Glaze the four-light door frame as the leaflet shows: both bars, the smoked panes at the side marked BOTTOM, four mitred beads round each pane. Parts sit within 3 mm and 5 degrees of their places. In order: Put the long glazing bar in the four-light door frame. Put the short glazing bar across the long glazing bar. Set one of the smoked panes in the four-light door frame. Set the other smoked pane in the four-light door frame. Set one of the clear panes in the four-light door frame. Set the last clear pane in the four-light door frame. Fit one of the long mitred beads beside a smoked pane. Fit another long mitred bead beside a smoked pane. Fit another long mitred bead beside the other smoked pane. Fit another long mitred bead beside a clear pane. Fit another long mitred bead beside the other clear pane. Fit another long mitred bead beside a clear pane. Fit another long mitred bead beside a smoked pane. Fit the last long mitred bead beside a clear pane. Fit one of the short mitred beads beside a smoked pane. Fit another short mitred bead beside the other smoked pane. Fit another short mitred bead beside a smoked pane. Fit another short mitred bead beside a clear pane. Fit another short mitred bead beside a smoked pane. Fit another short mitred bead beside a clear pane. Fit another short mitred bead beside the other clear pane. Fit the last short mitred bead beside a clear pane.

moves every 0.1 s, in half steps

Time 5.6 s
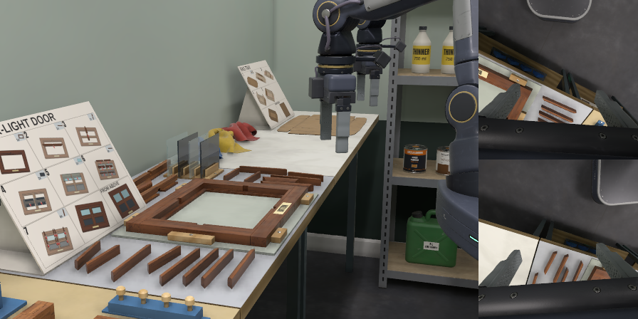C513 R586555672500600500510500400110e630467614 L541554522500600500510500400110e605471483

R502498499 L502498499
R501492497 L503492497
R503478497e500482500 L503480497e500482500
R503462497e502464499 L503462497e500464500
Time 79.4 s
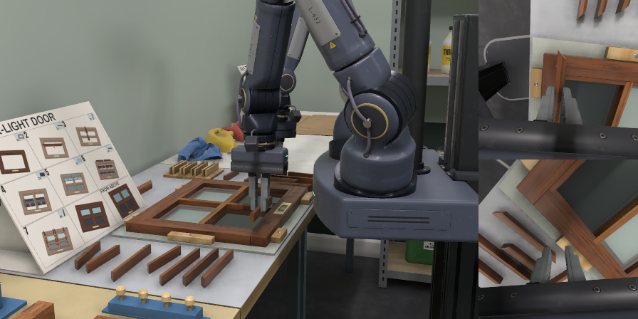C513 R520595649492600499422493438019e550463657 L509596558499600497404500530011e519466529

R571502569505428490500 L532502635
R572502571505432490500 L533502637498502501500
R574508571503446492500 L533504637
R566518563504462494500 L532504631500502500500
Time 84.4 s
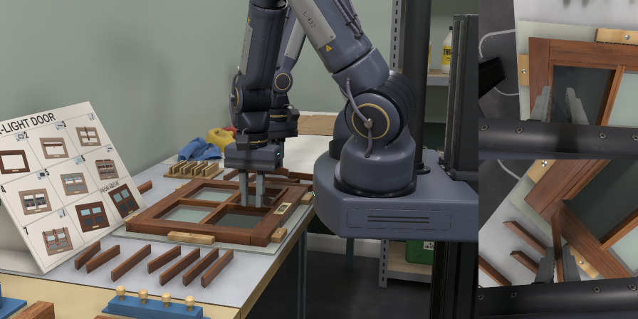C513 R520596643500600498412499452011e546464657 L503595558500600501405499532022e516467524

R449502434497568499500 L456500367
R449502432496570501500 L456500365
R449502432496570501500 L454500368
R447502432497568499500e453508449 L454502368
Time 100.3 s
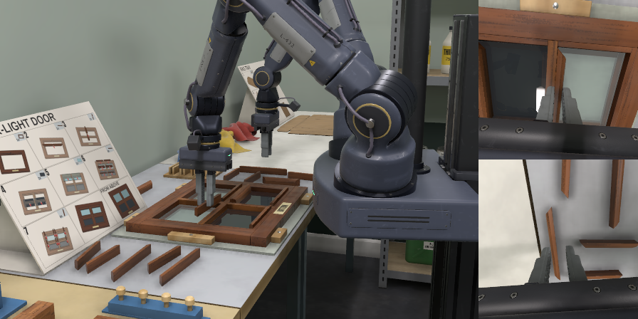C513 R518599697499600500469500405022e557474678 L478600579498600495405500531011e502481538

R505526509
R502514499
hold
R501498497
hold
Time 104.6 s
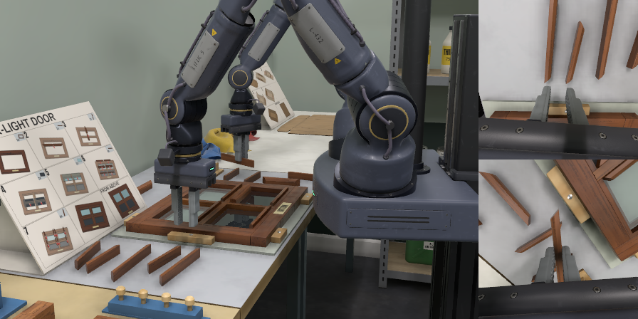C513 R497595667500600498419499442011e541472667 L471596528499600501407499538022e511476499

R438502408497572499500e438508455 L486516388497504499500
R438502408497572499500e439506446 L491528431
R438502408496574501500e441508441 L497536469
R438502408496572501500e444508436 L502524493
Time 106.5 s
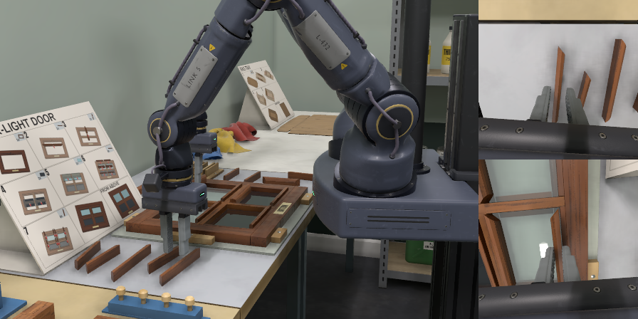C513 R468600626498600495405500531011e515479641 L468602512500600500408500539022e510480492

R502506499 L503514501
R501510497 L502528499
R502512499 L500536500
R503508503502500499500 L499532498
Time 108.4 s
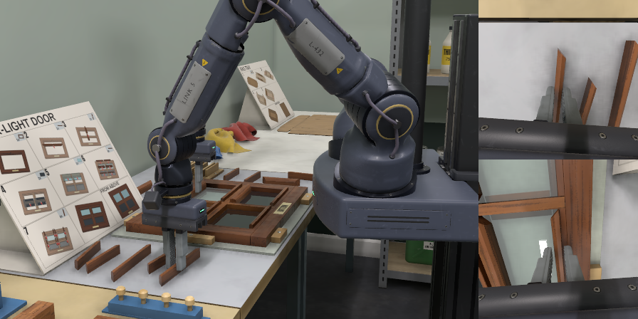C513 R468605625500600500405500531017e511482636 L468610512500600500408500539011e505485492

R503480501 L503480501
R506462504500500500505 L503462503
R523450517500498500500 L504434511501498502500
R549450533500492500500 L509416529500490500500
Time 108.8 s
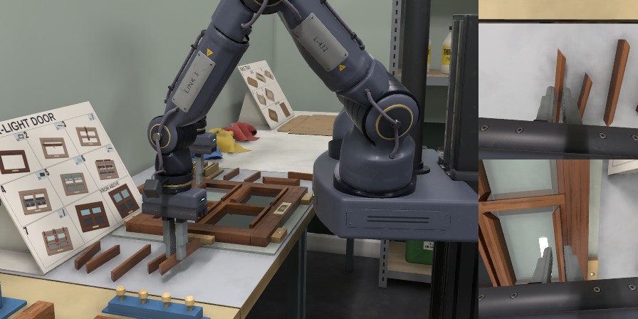C513 R469599626500600500405500531017e515477637 L468603513500600500408500539011e510480492

R579466556500474500500 L517436558499460498500
R599488570500456500500 L522476581501426497500
R607500575500442500500 L524498585501404497500
R607502575500436500500 L522502575499396498500
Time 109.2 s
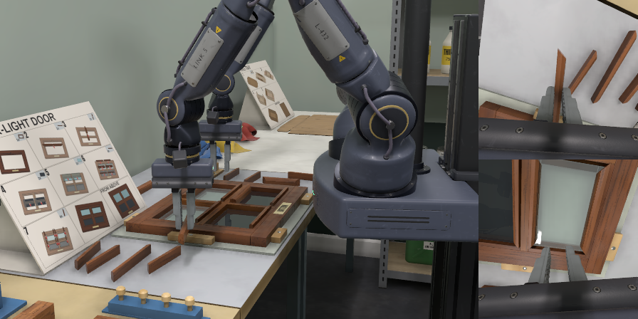C513 R488595639500600500400500503022e528470648 L472595527501600500400501495011e512474502

R604500572500434500500 L520502565499396496500
R605500569502432499500 L520502563500394496500
R603500570502430499500 L517500562501396497500
R606500571501430497500 L520502563499394498500
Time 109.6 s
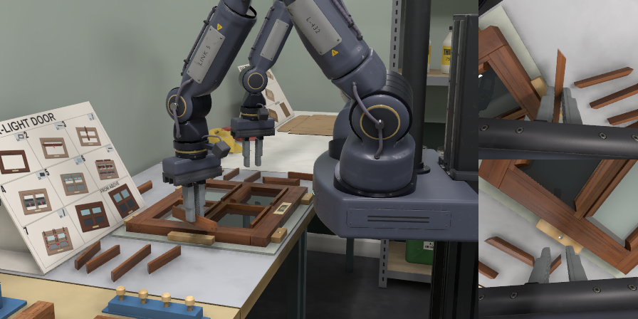C513 R509595654499600500410499457022e543466659 L476595540503600501429503429011e511471515

R607500573499430498500 L518502566499394498500
R603502570500432500500 L520500563499394498500
R604500572502436499500 L517500562499394498500
R607502573502440499500 L519502561501394497500
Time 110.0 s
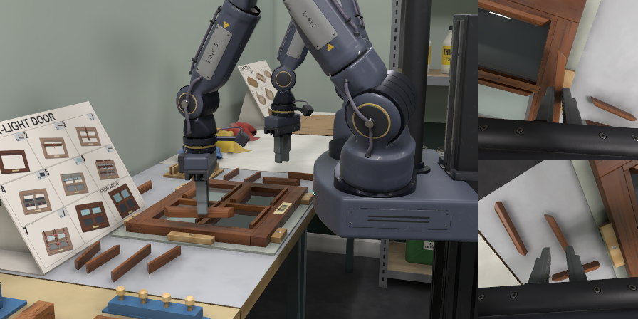C513 R530596669499600500440499420022e559464665 L479596553503600502497502400011e512470531

R597510566502458499500 L518502564501394497500
R580520553502476499500 L518502564501392497500
R545528530 L518502564499394498500
R519530512499496498500 L518502566499398498500
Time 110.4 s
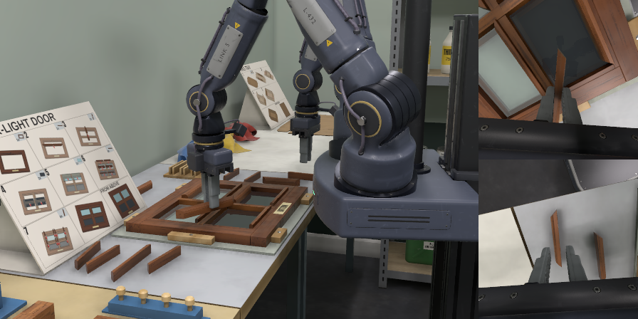C513 R545599679499600500457500410022e565466669 L482596565502600504559502419011e517470547

R505520502 L520502576499410498500
L522506575501428497500
L519516555502458499500
L511522530
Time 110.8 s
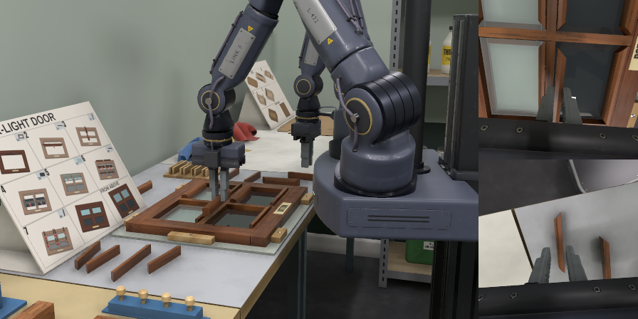C513 R546602680500600500458500409022e563468672 L487598581501600505595500468011e523473562

L504516511
L501506502500500500500
hold
hold
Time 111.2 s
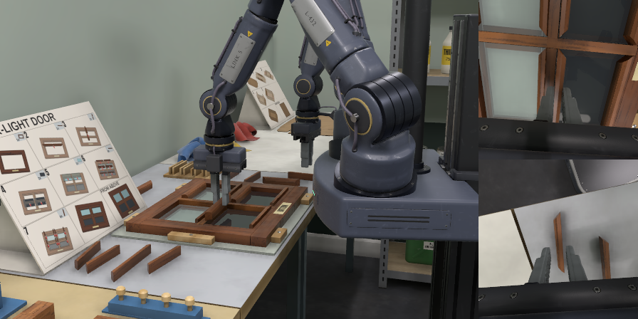C513 R546602680500600500458500409022e563467672 L487601583501600505595500469011e522474564

hold
L501498497
R501500497 L500498496
R500500496
L502498495
hold
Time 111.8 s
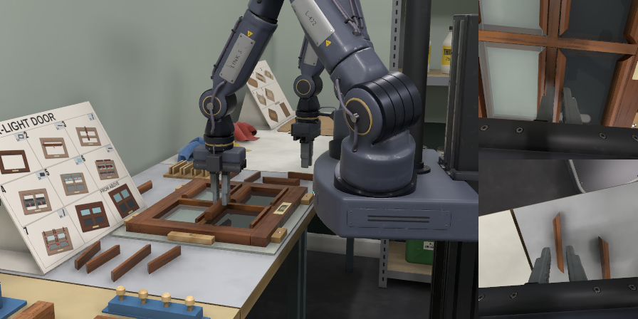C513 R546603680500600500458500409022e562468672 L487600582501600505595500469011e522474563

hold
hold
L500504500
L500510500
L499512498
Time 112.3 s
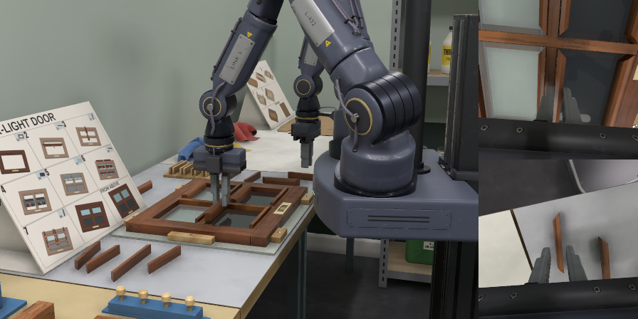C513 R546603680500600500458500409022e562468672 L487601582501600505595500469011e522475564

L500510496
L500508496496500501500
L501510497493500503500
L500510500493500503500
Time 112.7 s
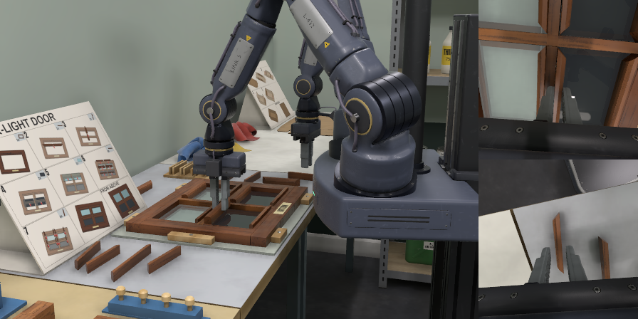C513 R546603680500600500458500409022e562468672 L486604582500600502595500469011e522477566

L502510499494500502500
L501506497
hold
hold
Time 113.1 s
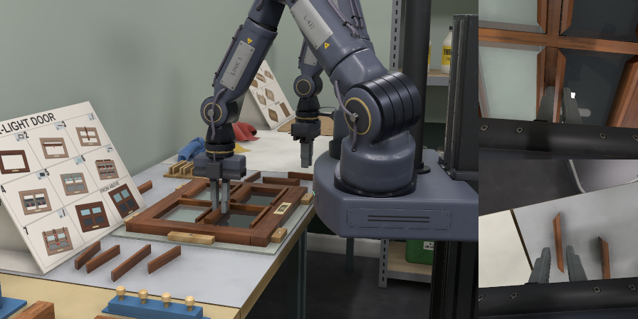C513 R546603680500600500458500409022e562468672 L486605582499600500595500469011e522478569

L502500499
L502500499500500500510
L502500499500500500506
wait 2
L501496497
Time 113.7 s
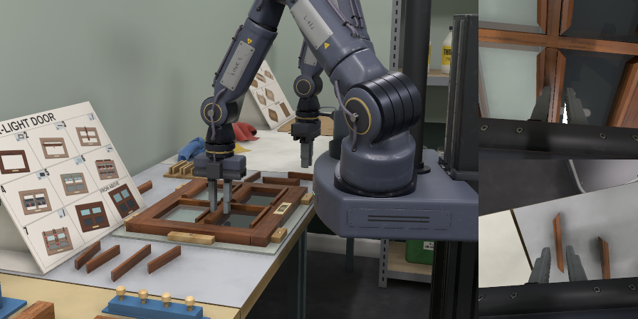C513 R546603680500600500458500409022e562468672 L486605582499600500595500469017e522478569

L501480497
L500460494500500500505
L487448477
L471450451
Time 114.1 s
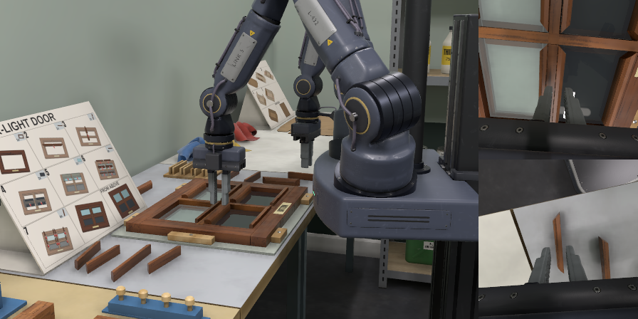C513 R546603680500600500458500409022e562468672 L486600582499600500595500469017e525474566

L448468419
R501498497 L436490398
L427500384
L427502384
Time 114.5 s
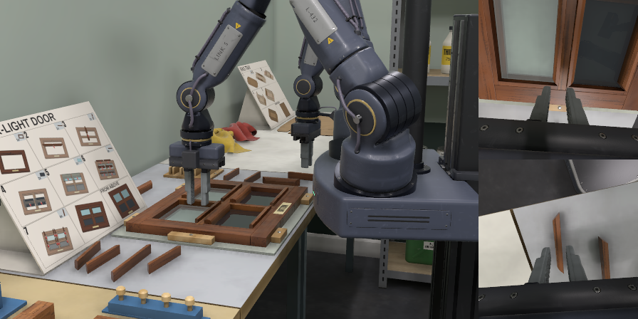C513 R546603680500600500458500409022e562468672 L473595562500600500595500469022e517472554

L427502384
L427500386
L427500384
L430502388
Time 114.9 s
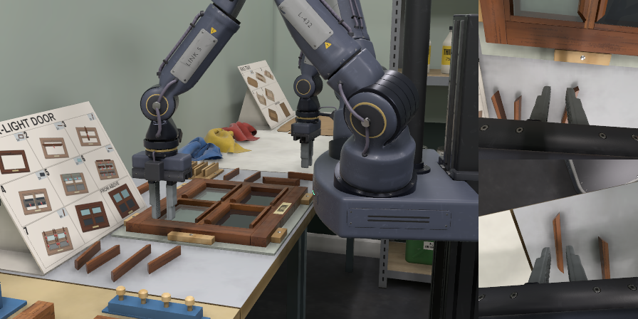C513 R546602680500600500458500409022e563468672 L457595539500600500595500469022e507476540

L441512405
L454522423
L473530457
L489530483
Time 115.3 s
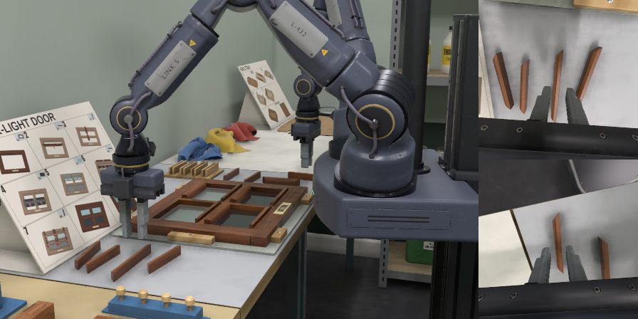C513 R546602680500600500458500409022e563468672 L447600523500600500595500469022e499482531

L499520498
hold
hold
hold
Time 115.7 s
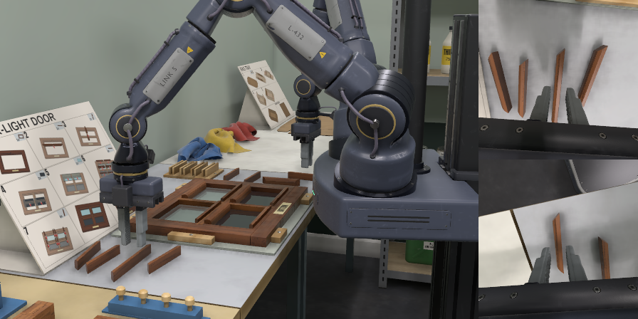C513 R546602680500600500458500409022e563468672 L447602523500600500595500469022e498484531

L501512497
L499526498
L499536498
L499532498500500500478
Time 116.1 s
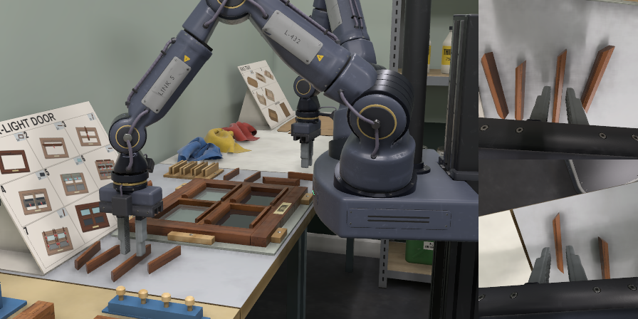C513 R546602680500600500458500409022e563468672 L447608523500600500595500469022e495487531

L501520497
hold
hold
hold
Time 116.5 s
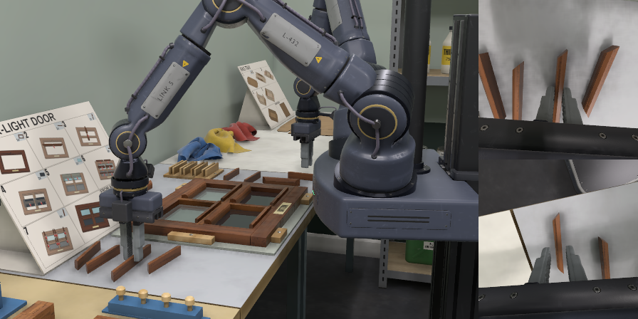C513 R546602680500600500458500409022e563468672 L447610523500600500595500469011e494489531

hold
L502496499
L502482499
L502464499
L503436507
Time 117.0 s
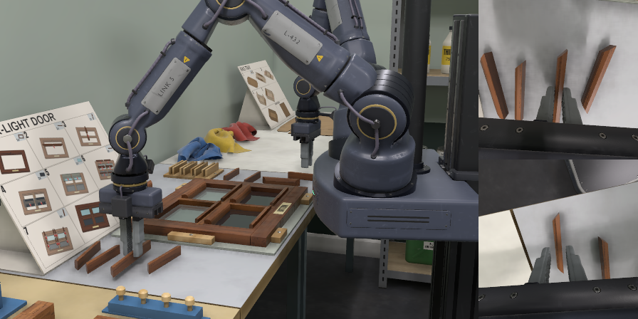C513 R546602680500600500458500409022e563468672 L447606523500600500595500469011e496487531

L504418522500508500500
L508436550500538500500
L512472572499570498500
L511496575499592496500
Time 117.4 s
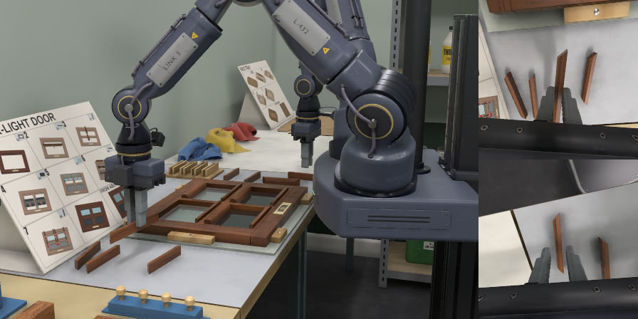C513 R546602680500600500458500409022e563468672 L448595532500600499584500446011e502479533

L510502567499600496500
L510502556501600497500
L510502556501604497500
L508500555499602498500
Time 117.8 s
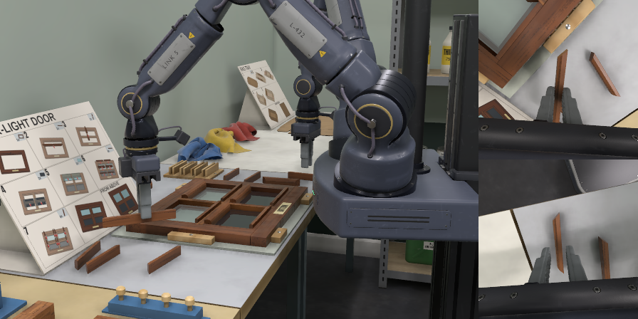C513 R546602680500600500458500409022e563468672 L450595545501600499528498404011e502480533

L509502557499602498500
L509502559499604496500
L510502554499602496500
L510500554499600498500
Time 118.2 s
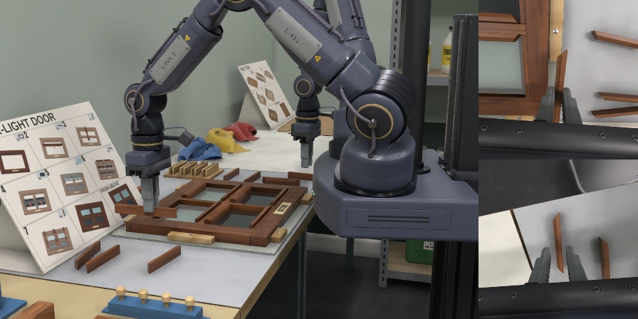C513 R546602680500600500458500409022e563468672 L451596555502600496465497407011e500482534

L510500556499602498500
L509502557499602498500
L508502555499600498500
L509502557499602498500
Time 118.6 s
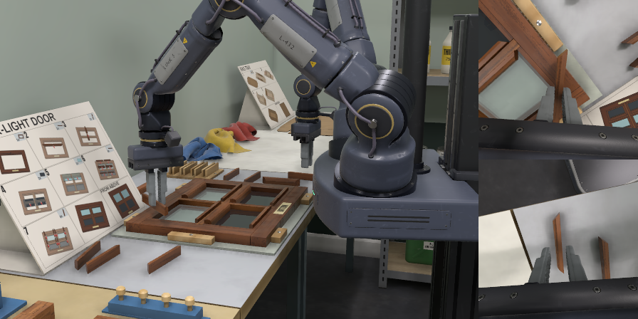C513 R546603680500600500458500409022e563468672 L453596568500600495408498462011e498484535

L510502560499602498500
L511504569499588498500
L510506573499572498500
L508514555500542500500
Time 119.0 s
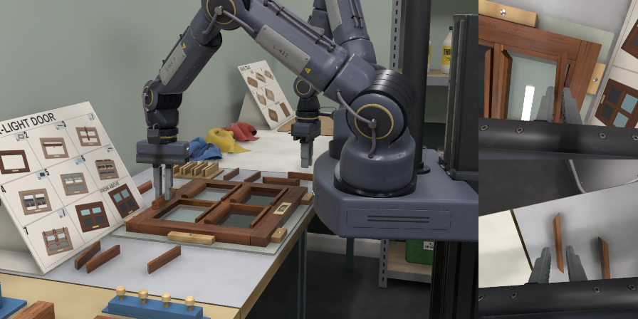C513 R546602680500600500458500409022e563468672 L454597580498600495402499518011e495489539

L506522528502516499500
L503516507502502499500
hold
hold
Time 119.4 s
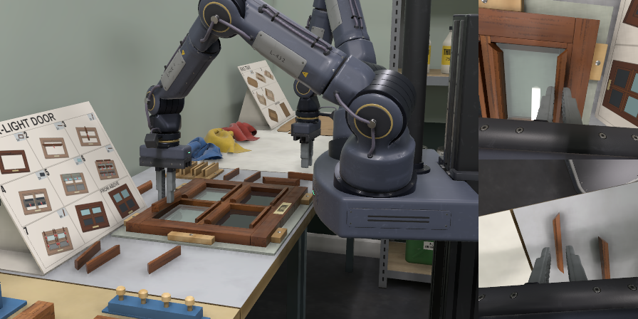C513 R546602680500600500458500409022e563468672 L455600586498600495405500531011e494492542

hold
R501512497 L502504499
R501526497 L502510499
R500534500 L502512499499500498500
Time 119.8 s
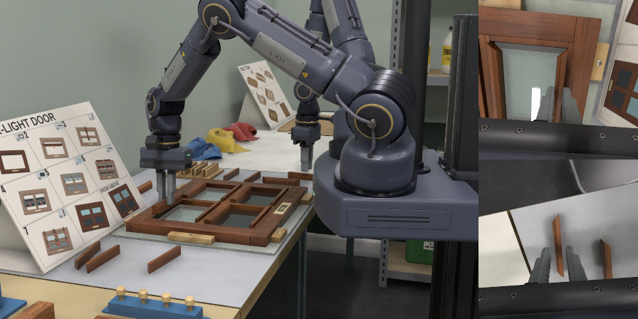C513 R546606680500600500458500409022e560470674 L455602587499600495405500531011e494493542

R500530500 L503510501
R501518497501502502500 L502508499504500499500
L501510497508500499500
L499510498508500499500
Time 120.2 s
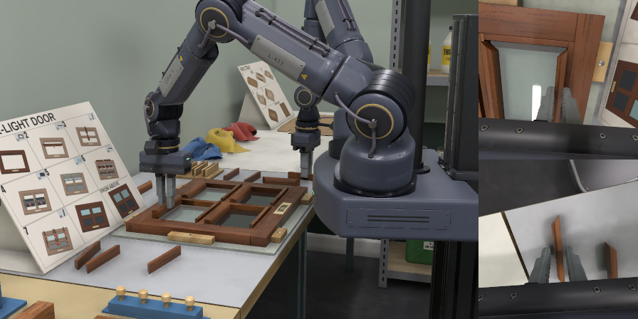C513 R546610680499600500457500410022e555473677 L455604587500600498405500531011e492494541

L499510498506500498500
hold
L501502497
hold
hold
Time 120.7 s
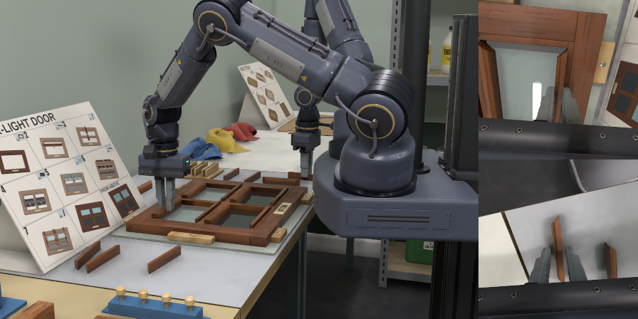C513 R546610680499600500457500410022e555473677 L455605587501600500405501531011e491496540

R502500499502500499478 L501498497500500500510
L501498497500500500506
R501498497
hold
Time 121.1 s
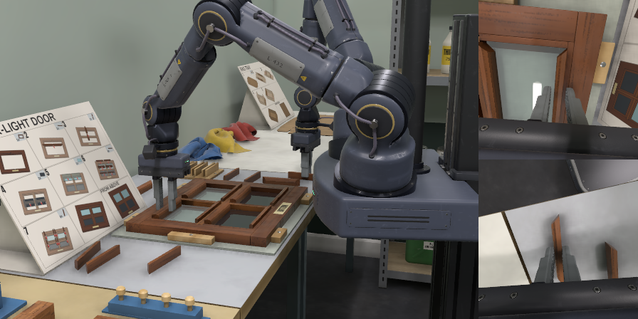C513 R546610680500600501457500410011e553473676 L455605587501600500405501531021e491495540

hold
hold
R501496497 L501496497
R501482497 L501480497
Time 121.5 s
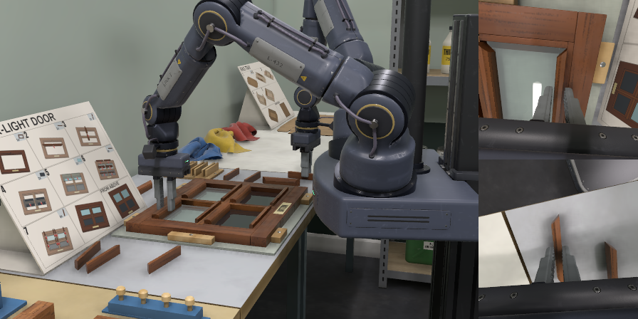C513 R546609680500600501457500410011e554473676 L455605587501600500405501531017e491495540

R500460496 L502462495500498500505
R497432486 L507448472500486500500
R488416468e582444433 L509448445500470500500
R467438429498498501500 L509468426501440502500
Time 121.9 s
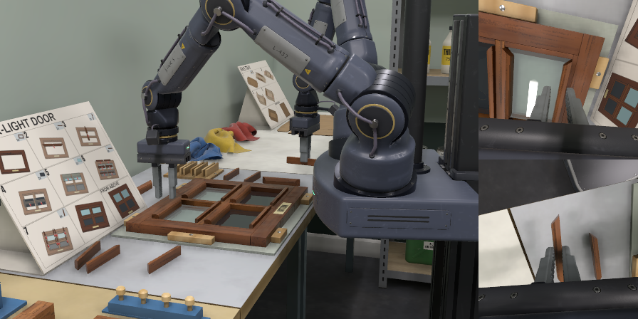C513 R544596676499600501457501410011e566464667 L456595580501600500401501517022e495489535

R448472391497496499500 L508488424500412500500
R434498371497494499500 L508500431500396500500
R432502365499494498500 L507500433500392500500
R437502366500494500500 L508498437500394500500
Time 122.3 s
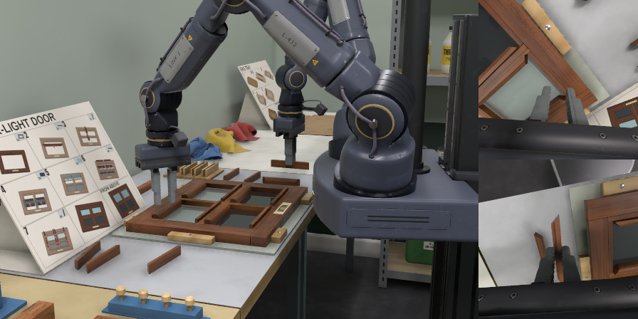C513 R531594651501600501461501408011e559463662 L457595566500600500415500447022e500482531

R438502365497492499500 L508498435500394500500
R436504364497492499500 L508500435500394500500
R437504368497494499500e401522452 L508500437500396500500
R434502365498494501500e403526442 L510500436500392500500
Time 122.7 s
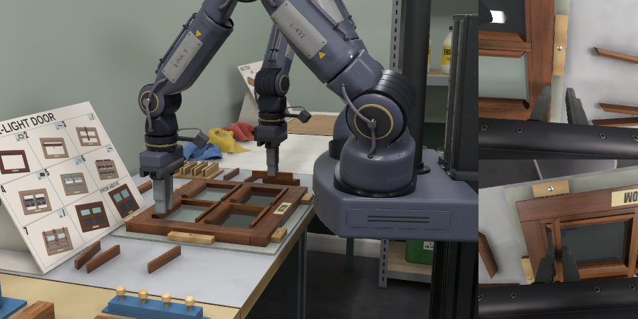C513 R517595623502600501465501406011e538466654 L458595553500600501475501403022e504477531

R438502369498494501500e415528440 L508500437500394500500
R442504379497494499500e425528436 L508500437500394500500
R451506399e440528443 L508500437500396500500
R468514433e454524457 L508498437500394500500
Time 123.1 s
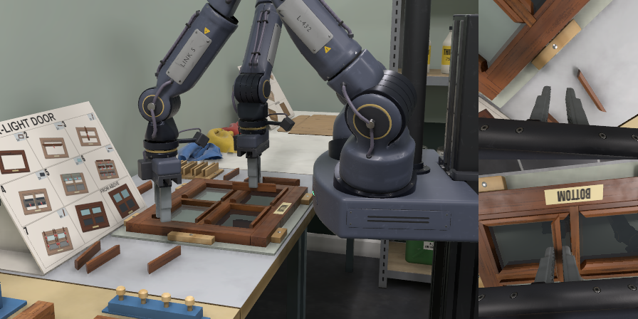C513 R506596600503600500469501405011e523471641 L460596540500600501548501413022e507475531

R485522467 L509500434500398500500
R496518491 L509508428498412501500
L510518424498432501500
L507530446500464500500
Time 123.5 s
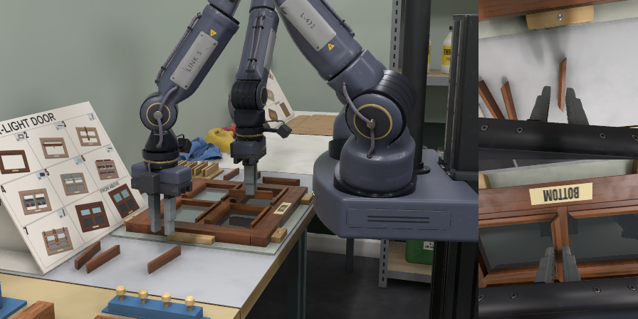C513 R505599598502600499468500405011e519474637 L461598525499600500588501453022e507475530

L505534474500488500500
L504524494
hold
R502498499
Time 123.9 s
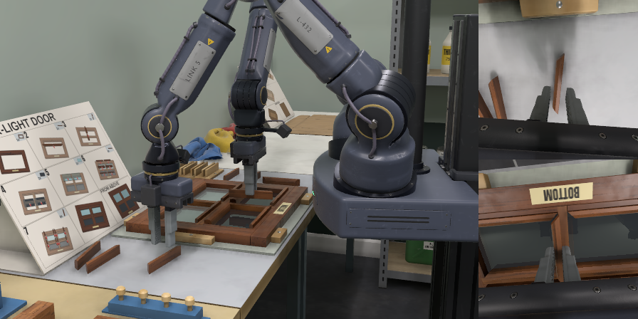C513 R505599598502600499468500405011e519474637 L461602523499600500589501455022e504477528

R502498499 L502498499500500500500
R502500499 L500500500
R502508499 L500512500
R504514499 L500526500
